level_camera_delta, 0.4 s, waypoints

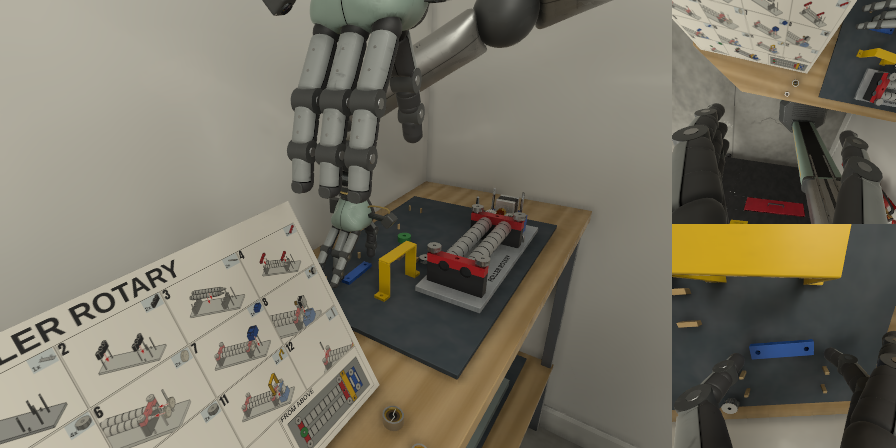R 16 429 724, -1 100 -1, -61 -1 -79, 93, tips 0 -56 145, 23 103 129, 0 54 146, -23 103 129. L 29 84 323, 0 100 1, 53 -1 85, 126, tips 0 76 145, 23 -74 147, 0 -74 147, -23 -74 147. Base. Camera 473, -3 43 90, 100 6 0

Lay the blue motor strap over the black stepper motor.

R500519503501500501501t500500500i500501499m500500500r500500500 L500500500500500500500t500500500i500500501m500500500r500500500 B500500500
